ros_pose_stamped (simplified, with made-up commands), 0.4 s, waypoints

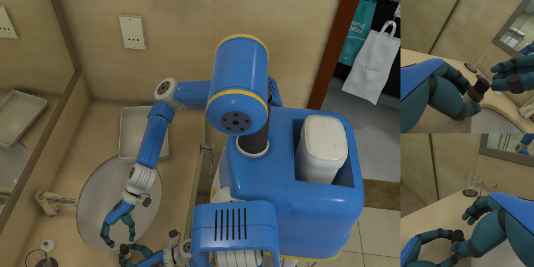R 424 101 115, -21 53 -82, 93 37 0, 47, tips 15 16 124, 24 78 125, 6 78 125. L 416 115 52, 89 -41 -21, -42 -91 0, 24, tips 15 -26 124, 20 -65 125, 4 -65 126. Base. Camera 106 561 1274, 8 -63 -78, -99 -12 0
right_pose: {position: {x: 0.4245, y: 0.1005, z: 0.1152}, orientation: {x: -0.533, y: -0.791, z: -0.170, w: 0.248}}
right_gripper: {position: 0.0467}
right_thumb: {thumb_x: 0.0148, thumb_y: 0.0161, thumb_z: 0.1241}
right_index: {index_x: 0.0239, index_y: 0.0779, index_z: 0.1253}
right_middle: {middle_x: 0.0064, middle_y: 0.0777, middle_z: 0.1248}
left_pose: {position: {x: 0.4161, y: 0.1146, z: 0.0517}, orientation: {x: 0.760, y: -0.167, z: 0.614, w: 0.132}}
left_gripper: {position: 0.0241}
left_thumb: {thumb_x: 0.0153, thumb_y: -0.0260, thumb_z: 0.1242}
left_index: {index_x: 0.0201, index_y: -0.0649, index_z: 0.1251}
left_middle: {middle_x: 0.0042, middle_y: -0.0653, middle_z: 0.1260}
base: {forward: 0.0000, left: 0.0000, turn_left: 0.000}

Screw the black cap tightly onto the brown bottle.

right_pose: {position: {x: 0.4279, y: 0.0903, z: 0.1116}, orientation: {x: -0.515, y: -0.740, z: -0.249, w: 0.353}}
right_gripper: {position: 0.0465}
right_thumb: {thumb_x: 0.0148, thumb_y: 0.0163, thumb_z: 0.1241}
right_index: {index_x: 0.0240, index_y: 0.0782, index_z: 0.1254}
right_middle: {middle_x: 0.0063, middle_y: 0.0783, middle_z: 0.1246}
left_pose: {position: {x: 0.4160, y: 0.1145, z: 0.0519}, orientation: {x: 0.760, y: -0.167, z: 0.614, w: 0.132}}
left_gripper: {position: 0.0094}
left_thumb: {thumb_x: 0.0181, thumb_y: -0.0551, thumb_z: 0.1135}
left_index: {index_x: 0.0199, index_y: -0.0472, index_z: 0.1186}
left_middle: {middle_x: 0.0048, middle_y: -0.0546, middle_z: 0.1212}
base: {forward: -0.0001, left: 0.0000, turn_left: 0.000}
